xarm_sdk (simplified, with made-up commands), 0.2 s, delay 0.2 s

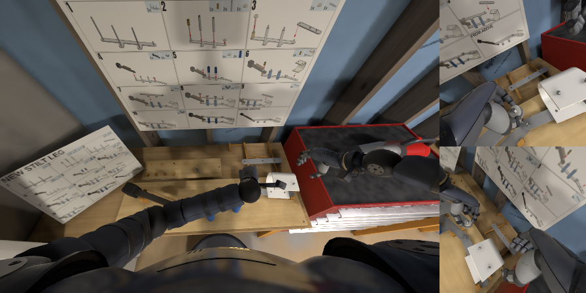R 385 -362 251, -1 9 -100, 90 43 3, 48, tips 15 15 124, 21 78 126, 4 78 125, -12 79 122, -28 81 110. L 387 -171 145, 1 -26 -97, -100 4 -2, 12, tips 15 -28 124, 15 -64 125, 7 -45 62, -10 -43 56, -22 -42 51. Base. Camera 124 -3 777, 59 -3 -80, -4 -100 0
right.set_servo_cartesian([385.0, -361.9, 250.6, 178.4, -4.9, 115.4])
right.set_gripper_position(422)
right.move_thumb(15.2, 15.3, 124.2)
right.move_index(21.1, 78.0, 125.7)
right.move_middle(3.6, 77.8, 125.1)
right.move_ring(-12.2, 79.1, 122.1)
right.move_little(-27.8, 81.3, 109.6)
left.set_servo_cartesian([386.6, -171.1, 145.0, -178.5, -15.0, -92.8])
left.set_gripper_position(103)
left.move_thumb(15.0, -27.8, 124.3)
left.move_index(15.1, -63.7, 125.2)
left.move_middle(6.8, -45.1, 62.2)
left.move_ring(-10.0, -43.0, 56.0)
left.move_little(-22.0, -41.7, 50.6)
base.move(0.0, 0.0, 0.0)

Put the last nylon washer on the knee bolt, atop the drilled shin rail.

right.set_servo_cartesian([385.0, -361.8, 250.6, 178.4, -4.9, 115.4])
right.set_gripper_position(420)
right.move_index(21.1, 77.6, 125.6)
right.move_middle(3.7, 77.1, 125.1)
right.move_little(-27.8, 81.5, 109.5)
left.set_servo_cartesian([385.6, -171.2, 143.1, -178.5, -15.0, -92.8])
left.set_gripper_position(0)
left.move_thumb(15.4, -39.6, 121.3)
left.move_index(17.0, -52.1, 121.6)
left.move_middle(6.8, -45.2, 62.2)
left.move_ring(-10.2, -43.2, 55.9)
left.move_little(-21.4, -41.8, 51.3)
